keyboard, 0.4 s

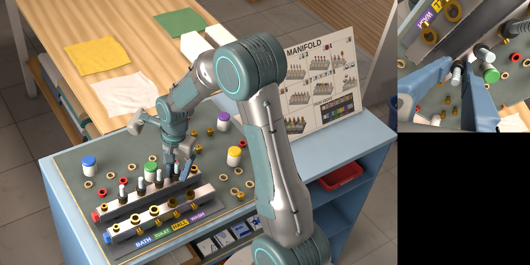R -19 1095 938, -1 100 -1, -91 0 41, 25. Base. Camera 1172, 4 70 71, 100 -5 0

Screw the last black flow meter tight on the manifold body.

> d8 w7 e47 x6
